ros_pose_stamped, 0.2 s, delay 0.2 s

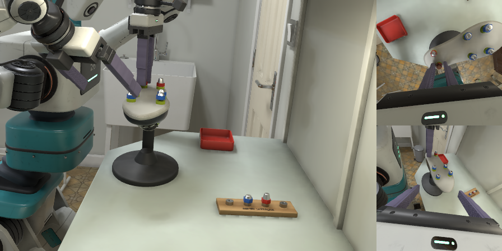R 256 -299 249, 38 67 -64, 89 -44 7, 128. L 295 -49 221, 0 0 -100, -17 -98 0, 28. Base. Camera 461 -1227 450, -3 96 -28, 100 6 8
right_pose: {position: {x: 0.2559, y: -0.2986, z: 0.2495}, orientation: {x: -0.762, y: -0.491, z: -0.375, w: 0.196}}
right_gripper: {position: 0.1280}
left_pose: {position: {x: 0.2948, y: -0.0488, z: 0.2212}, orientation: {x: 0.996, y: -0.087, z: -0.002, w: 0.000}}
left_gripper: {position: 0.0278}
base: {forward: 0.0000, left: 0.0000, turn_left: 0.000}

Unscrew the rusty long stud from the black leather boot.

right_pose: {position: {x: 0.2560, y: -0.2987, z: 0.2494}, orientation: {x: -0.762, y: -0.491, z: -0.375, w: 0.196}}
left_pose: {position: {x: 0.2949, y: -0.0485, z: 0.2210}, orientation: {x: 0.874, y: -0.486, z: -0.002, w: 0.000}}
base: {forward: -0.0001, left: 0.0001, turn_left: 0.000}
